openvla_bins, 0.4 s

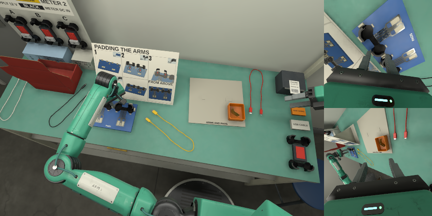R 552 -26 841, -69 15 71, 70 41 59, 59. L -234 -28 1016, 1 40 91, -81 53 -23, 39. Base. Camera 996, -1 -39 -92

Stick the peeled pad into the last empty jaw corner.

128 128 128 128 128 128 138 127 122 112 128 128 128 163 128 128 128
